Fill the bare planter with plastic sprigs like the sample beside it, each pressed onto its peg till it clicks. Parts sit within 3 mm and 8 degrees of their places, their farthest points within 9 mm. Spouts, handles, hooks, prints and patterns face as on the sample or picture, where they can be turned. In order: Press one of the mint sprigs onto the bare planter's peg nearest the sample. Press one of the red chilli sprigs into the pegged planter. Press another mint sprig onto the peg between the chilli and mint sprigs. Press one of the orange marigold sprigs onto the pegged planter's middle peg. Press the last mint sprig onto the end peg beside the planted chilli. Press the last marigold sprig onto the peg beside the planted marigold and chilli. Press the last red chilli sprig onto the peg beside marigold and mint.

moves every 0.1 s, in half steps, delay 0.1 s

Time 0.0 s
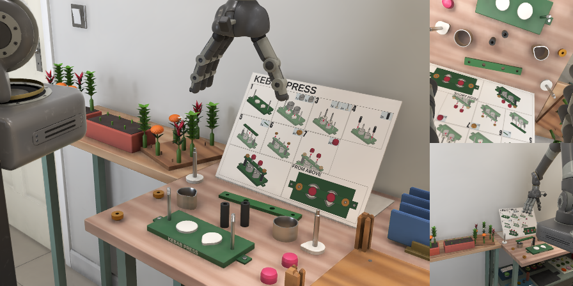C520 R510561523500600500410500544152t500408676i530590678m500590678r470590678e444434476

hold
Ri500503499r500503499
Ri500513494r500513494
Ri500520490r500520490
Ri500528482r500528482
Ri500522485r500522485
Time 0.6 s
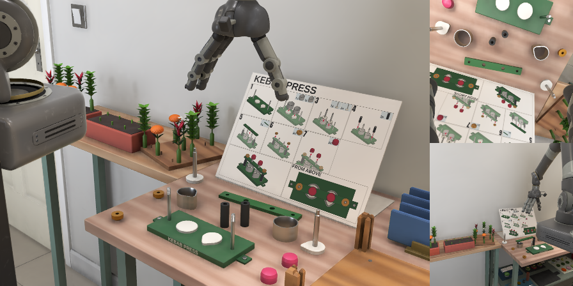C520 R510561523500600500410500544152t500408676i530605672m500590678r470605672e444434476

Ri500515489r500515489
Ri500508494r500508494
hold
Rt500501500m500499500
R496500505t500509500m500491500
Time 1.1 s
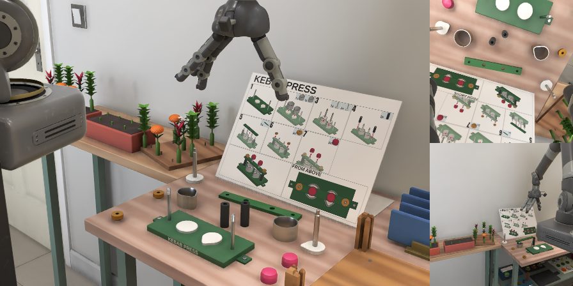C520 R510561523500600500410500544152t500407676i530624658m500590678r470624658e444434476

R490502515t500512500m500488500
R480506530502500499500t500511500m500489500
R468512549503498498500t500509499m500490499
R456514564505498497500t500508499m500489499
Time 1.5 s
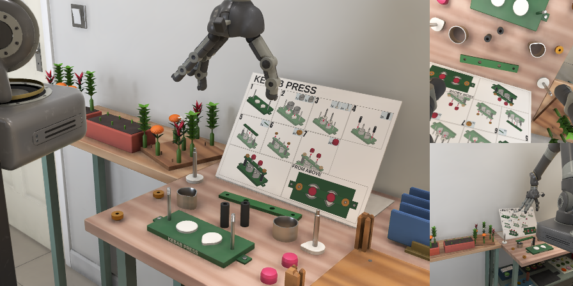C520 R506562527500600501410500544135t500419676i530624658m500577679r470624658e444434477

R449516576505498497500t500507500m500489500
R446518582506498499500t500507500m500488500
R444518583506498499500t500507500m500488500
R444518583508496498500t500507500m500488500
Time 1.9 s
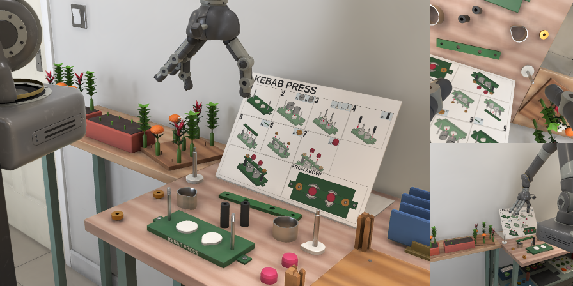C520 R495566545502600505410500543114t500427676i530624658m500564678r470624658e443435482

R444516583508496498500t500508500m500488500
R444516583507498496500t500508500m500488500
R446518582507498496500t500509500m500488500
R444518583506496499500t500510500m500488500
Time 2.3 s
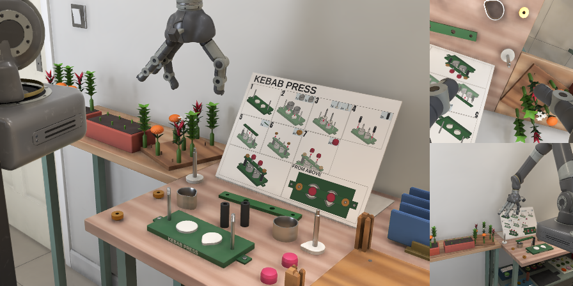C520 R482570564505599509409500541091t500435676i530624658m500550678r470624658e443437489

R446518582506496499500t500510500m500488500
R446518582508498498500t500510500m500495500
R443518581508498498500t500509500m500495500
R444516583508498498500t500511500
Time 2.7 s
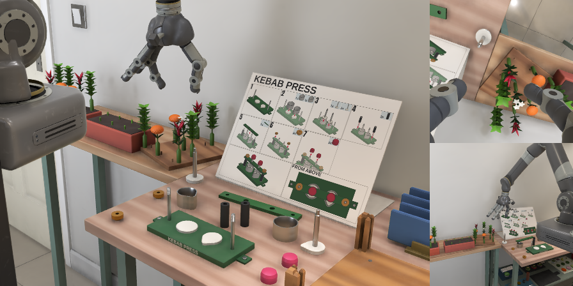C520 R470574582506599514408500539070t500446676i530624658m500539678r470624658e443441500

R444518583508498498500t500511500
R446518582507496496500t500512500
R446518582507496496500t500503499m500493499
R445520580508498498500t500511497i500497502m500481495r500497502
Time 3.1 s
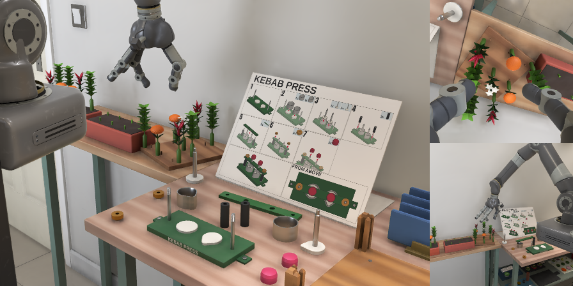C520 R458578601508598518407500537056t500457676i530624658m500536678r470624658e439447512

R445522580506498499500t500503499i500501499m500497499r500501499
R451524575506498499500t500503500i500502498m500506501r500502498
R458528563506498499500
R471526542505498497500i500505496r500505496
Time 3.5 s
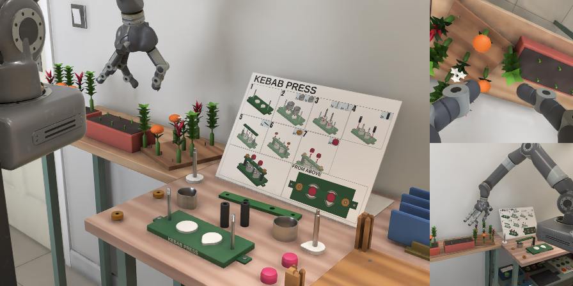C520 R446583618508597522407500536047t500462675i530621660m500532677r470621660e435454524

R487522521
R495514507i500502498r500503498
hold
hold
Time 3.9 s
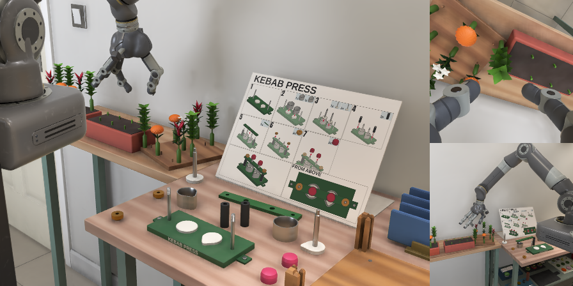C520 R443588623509597524407500536051t500462676i530625657m500536678r470626656e432459529

hold
R502502499
R503508505
R504518511
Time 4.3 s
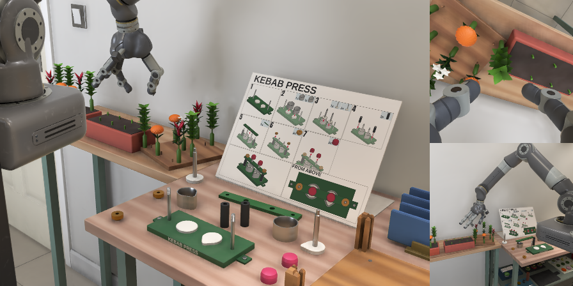C520 R443588623509597524407500536051t500462676i530624657m500536678r470624658e432459529

R507534517
R508548518501500502500
R505550513
R502540503
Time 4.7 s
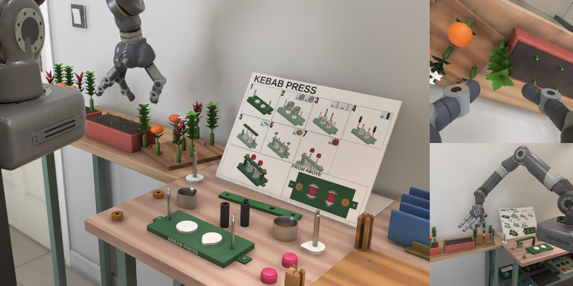C520 R444596627509597524407500536051t500462676i530624657m500536678r470624658e434465534

R500528500
R500518500t500504500m500496500r500501499
R500510500t500511500m500488500
R500504500t500511500
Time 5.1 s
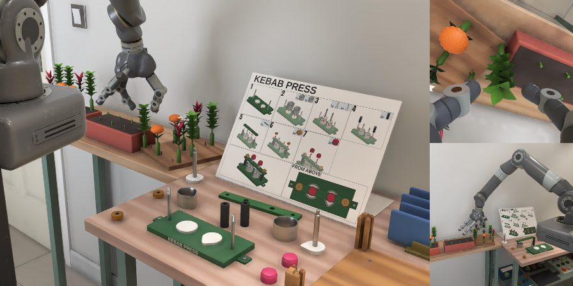C520 R445602627509597524407499536048t500463676i530624657m500534678r470623658e435469537

Rt500511500m500488500
Rt500511500m500494500
R500500500t500501499i500498501m500496498r500501499
Ri500495504m500496498r500498501
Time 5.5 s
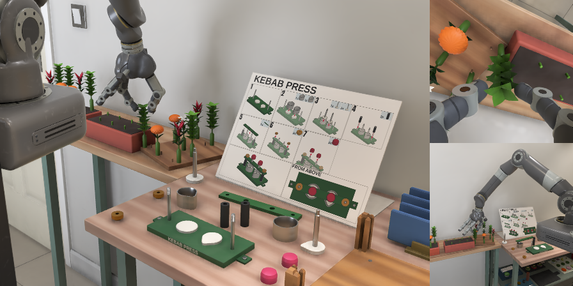C520 R445602627509597524407499536031t500472676i530624657m500527679r470623659e435469537

Rt500498499i500493506r500497502
Ri500495504r500497502
R500498500t500502499i500494505m500496499
R500490500
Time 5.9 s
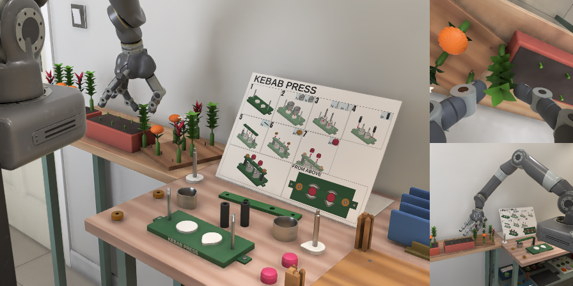C520 R445603627509597524407499536032t500470676i530618663m500525678r470615665e435469537

R500478500
R498456501500498500500t500503500i500497502r500505496
R495438503
R487424514500496500500
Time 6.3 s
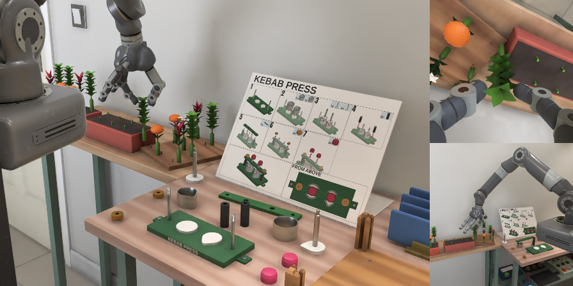C520 R444595627508597525406499535031t500471675i530614666m500525678r470614666e434466535

R476420530500492500500
R461432548500486500500
R449452564499482498500
R443476572499480498500
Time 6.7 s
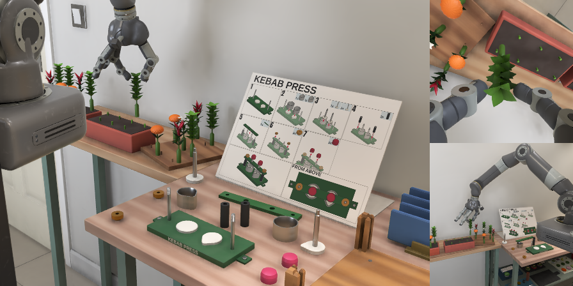C520 R437580635507596526404499527031t500471676i530613666m500525678r470615665e433462532

R439492574500478500500
R437504575500478500500
R438510577500478500500
R440514576502478499500
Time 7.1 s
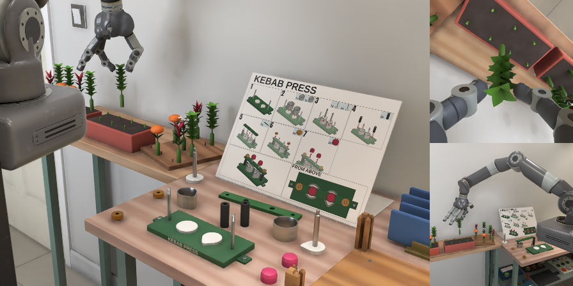C520 R424578652503597525401500511031t500471676i530613666m500525678r470615665e428473541

R443516572503480501500
R450520561503482501500
R460522551502486499500
R475520533502490499500
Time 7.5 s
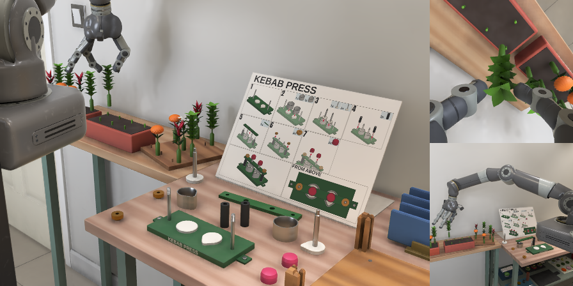C520 R411583667499597525400500495031t500471676i530613666m500525678r470615665e421493552

R489518518
hold
R501502502503500501500
R500498500
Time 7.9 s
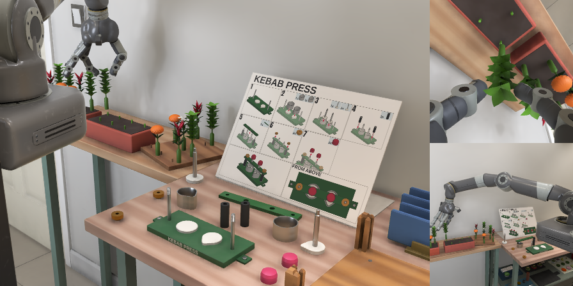C520 R409586670499597525400501492032t500471676i530613666m500526678r470615665e417503555

hold
hold
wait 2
R502502499
R505506497
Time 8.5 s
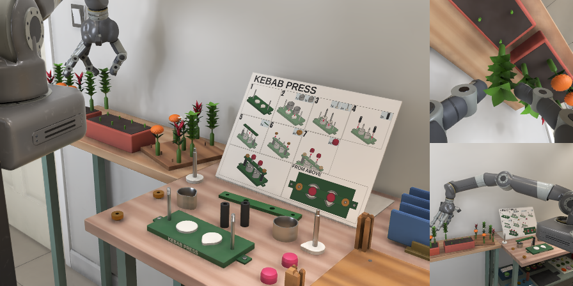C520 R409586670498597526400500492032t500471676i530613666m500526678r470615665e417502555

R507508496
R504508495
R501508497
R500508500
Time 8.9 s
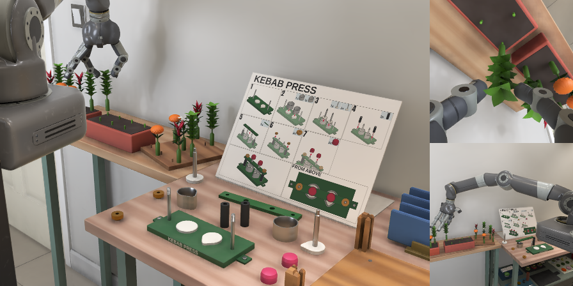C520 R410587670498597526400500492032t500471676i530613666m500526678r470615665e418501555

R500512500
R502514499
hold
hold
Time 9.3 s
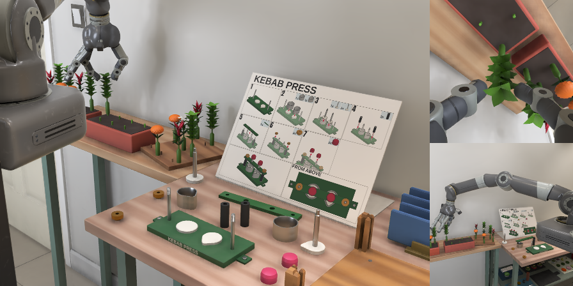C520 R410590670498597526400500492032t500471676i530613666m500526678r470615665e418502555

hold
hold
R500506500t500504499i500501499m500494499
R500510500t500507498i500499501m500489497r500502498
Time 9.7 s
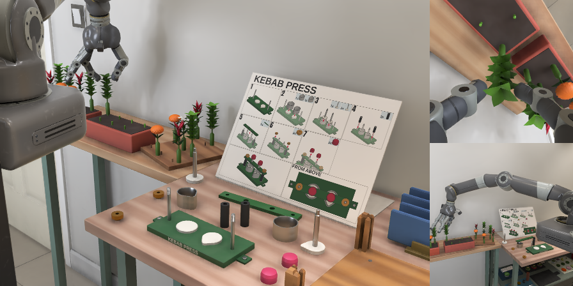C520 R410590670498596526400500492032t500471676i530613666m500526678r470615665e418502555

R500512500t500511496i500494504m500483494r500499500
R500514500t500512496i500492505m500482494r500497502
R499518498i500492505r500497502
R499520498i500492505
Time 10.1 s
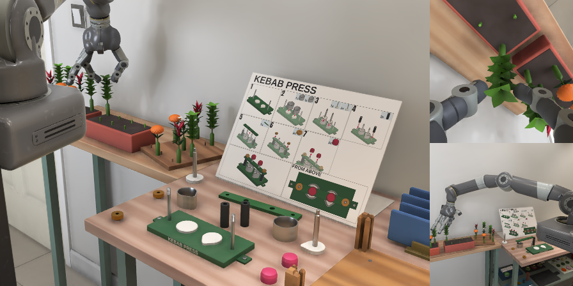C520 R410591670498596527400500492030t500472675i530607670m500525677r470609670e418503555

Ri500492505r500501500
R501520497m500483495
hold
Rr500499500
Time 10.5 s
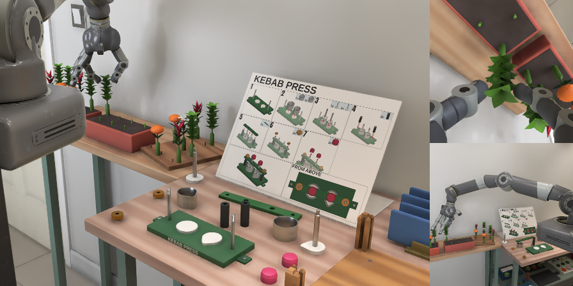C520 R410592670498596527400500492030t500472675i530599675m500525677r470608670e418503555

R499518498r500496502
R499510498
R501502497r500494503
R502498499
R500494500r500495503
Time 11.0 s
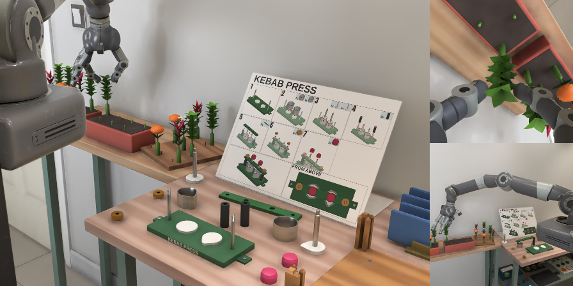C520 R410591670498596526400500492030t500472675i530598675m500525677r470603673e418503555

R500492500r500495502
hold
hold
R502498499t500506499m500491498r500501500
R502500499t500501500m500499500r500503499
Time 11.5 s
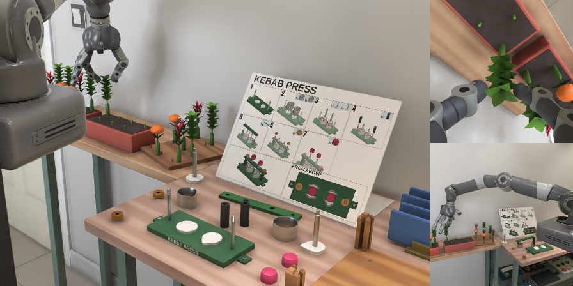C520 R410591670498597526400500492030t500471675i530598675m500525678r470597675e418504555

Rt500498500m500501500
Rt500497500m500503500
R501492497t500496499m500503499
R502478496t500492500i500508496m500509500r500507496
R511458491500502500500t500494500i500515491r500516490
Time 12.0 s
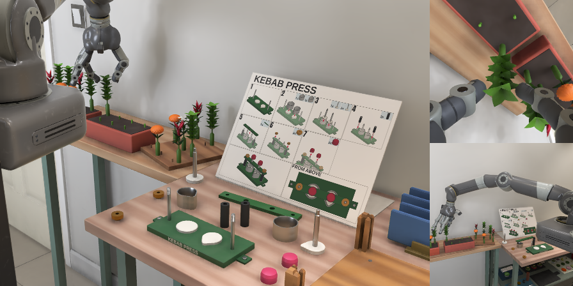C520 R410591670498596526400500492036t500469676i530598675m500528678r470599675e418503555

R523448484500504500500t500495500i500515491r500516490
R548454470500508500500i500511492r500516489
R567472457498512501500i500510492m500501500r500512491
R579492450498514501500i500509493r500509493
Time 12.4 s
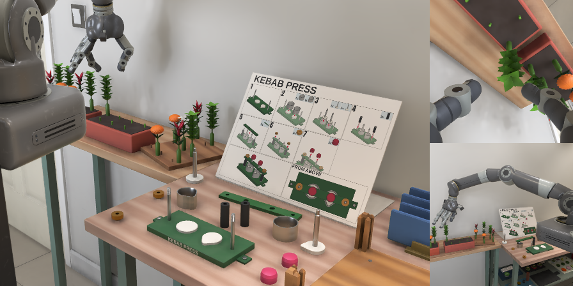C520 R416581666500596527400501496050t500463676i530613667m500536678r470615665e422491551

R585508447500516500500i500509492
R585520447500516500500i500506495r500502498
R583524448498516501500
R583526448498516501500r500502498
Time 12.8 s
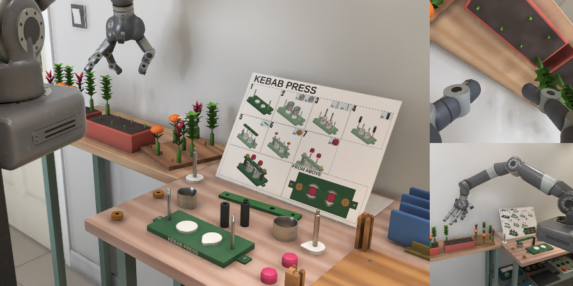C520 R434582654502596527400500507051t500462676i530623659m500536678r470623658e433479544

R581528449498514501500
R581530449500514500500
R579532450500514500500
R567532457499512498500
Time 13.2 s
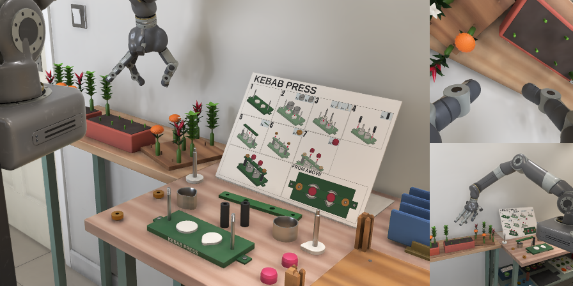C520 R453588643505596526402500519051t500462676i530625657m500536678r470622659e442474538

R553534465499510498500
R532530479500506500500
R516522491500504500500
R507512496
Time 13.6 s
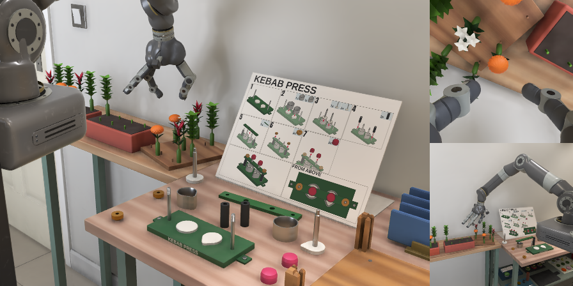C520 R465595635507596526404500526051t500462676i530625657m500536678r470622659e447474536

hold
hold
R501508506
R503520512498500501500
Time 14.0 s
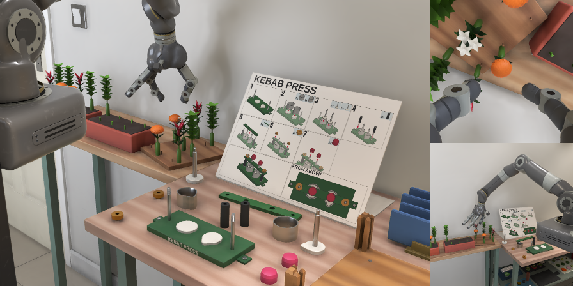C520 R466597635507596526404500527051t500462676i530625657m500536678r470622659e447475536

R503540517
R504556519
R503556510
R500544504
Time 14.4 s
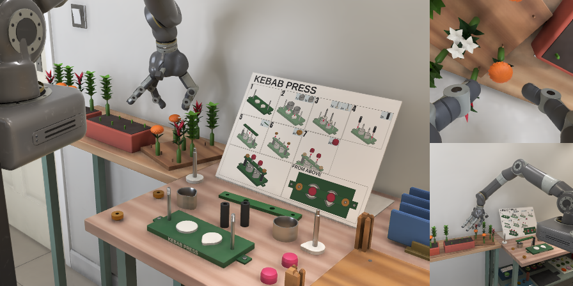C520 R467605638507597524404500527051t500462676i530625657m500536678r470622659e448483540

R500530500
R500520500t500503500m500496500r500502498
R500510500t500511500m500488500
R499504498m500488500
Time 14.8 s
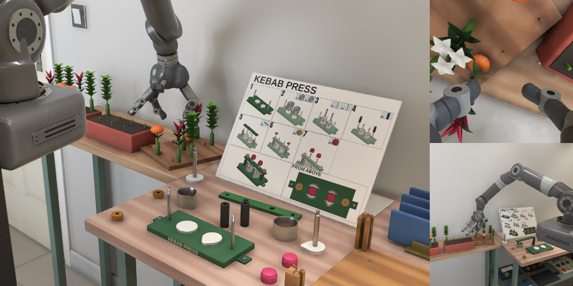C520 R467613639507597525404500527050t500462676i530625657m500536678r470622659e449488543

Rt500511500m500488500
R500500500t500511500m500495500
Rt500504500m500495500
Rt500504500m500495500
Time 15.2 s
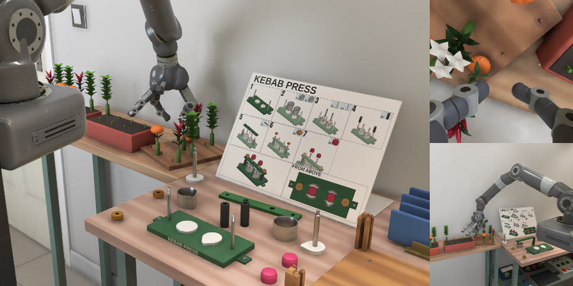C520 R467613638507597525404500527025t500474676i530625657m500523678r470622660e449488543

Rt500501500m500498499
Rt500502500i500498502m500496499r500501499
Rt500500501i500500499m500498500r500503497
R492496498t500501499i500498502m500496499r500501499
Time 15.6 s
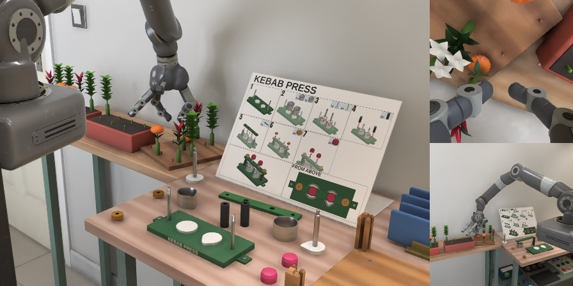C520 R467614638507597525404500527017t500478676i530624658m500518677r470621660e449488543

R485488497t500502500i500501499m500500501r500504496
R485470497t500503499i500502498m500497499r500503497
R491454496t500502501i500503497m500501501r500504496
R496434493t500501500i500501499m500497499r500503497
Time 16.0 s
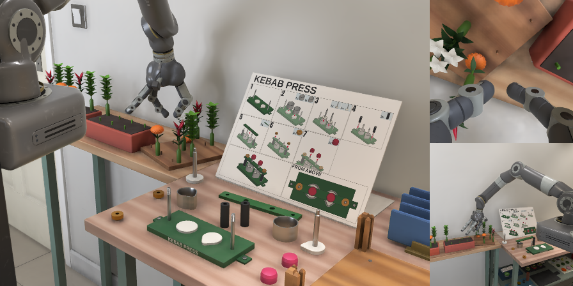C520 R464609638507597525404500527014t500479675i530622659m500516678r470620661e447485542

R501426481r500504496
R505436453498504501500t500496500i500503497m500503500r500505496
R510454425498510501500t500488500i500504496m500514501
R516472408500512500500t500483500i500505496m500520501
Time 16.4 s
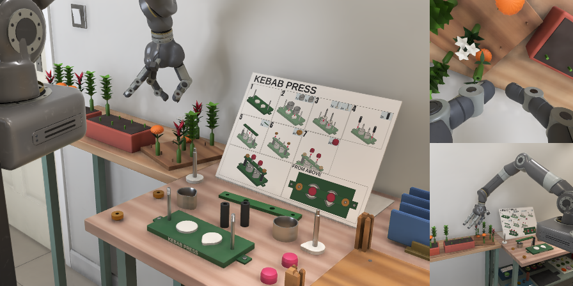C520 R464595630508597525404500529014t500479676i530621660m500516677r470620661e446473535

R517484398500512500500t500485500m500517500r500504496
R516492396498510501500
R517496398498512501500i500501499r500503497
R516508408497512499500m500502500r500504496
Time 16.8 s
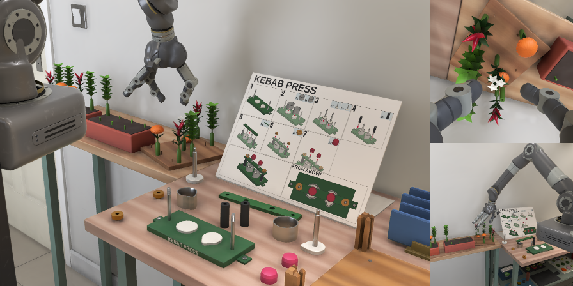C520 R468591608510596525407500538048t500463676i530625657m500535678r470621660e446458522

R513518426497508499500r500503497
R507524457498504501500r500503497
R505524481498502501500
R501514495r500503497
